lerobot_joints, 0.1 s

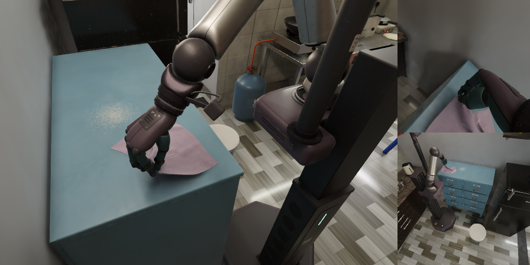R joints -70 31 37 97 -40 24 27, -35 555 1182, 0 0 -100, -19 98 0, 0, tips 14 39 125, 21 51 126, 3 50 126, -13 47 122, -28 49 109. Torso joints 856. Camera -372 610 1575, 68 -32 -66, -41 -91 2
{"j1.pos": -69.8, "j2.pos": 30.9, "j3.pos": 36.6, "j4.pos": 97.2, "j5.pos": -39.5, "j6.pos": 23.6, "j7.pos": 27.2, "grip.pos": 0, "thumb_x.pos": 14.0, "thumb_y.pos": 39.1, "thumb_z.pos": 124.6, "index_x.pos": 20.9, "index_y.pos": 51.4, "index_z.pos": 125.9, "middle_x.pos": 3.4, "middle_y.pos": 50.0, "middle_z.pos": 125.8, "ring_x.pos": -12.8, "ring_y.pos": 47.1, "ring_z.pos": 122.0, "little_x.pos": -27.9, "little_y.pos": 49.1, "little_z.pos": 109.5, "t1.pos": 856.3}

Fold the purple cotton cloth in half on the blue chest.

{"j1.pos": -76.3, "j2.pos": 36.9, "j3.pos": 30.3, "j4.pos": 90.6, "j5.pos": -43.0, "j6.pos": 23.2, "j7.pos": 32.4, "grip.pos": 0, "thumb_x.pos": 16.8, "thumb_y.pos": 55.8, "thumb_z.pos": 118.7, "index_x.pos": 20.5, "index_y.pos": 38.8, "index_z.pos": 121.1, "middle_x.pos": 4.6, "middle_y.pos": 44.4, "middle_z.pos": 122.8, "ring_x.pos": -12.7, "ring_y.pos": 47.8, "ring_z.pos": 122.0, "little_x.pos": -27.8, "little_y.pos": 49.9, "little_z.pos": 109.4, "t1.pos": 856.3}
